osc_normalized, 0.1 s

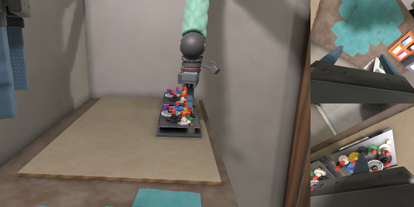R 252 -546 894, 1 -1 -100, 57 82 0, 0. L 738 -11 1094, 0 0 -100, 0 100 0, 110. Base. Camera 693 297 1153, -33 -91 -26, -94 34 0

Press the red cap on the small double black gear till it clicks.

[0.002, -0.002, -0.002, 0.000, 0.000, 0.000, 1.00, 0.002, -0.003, -0.001, 0.000, 0.000, 0.000, -1.00, 0.000, 0.000, 0.000]
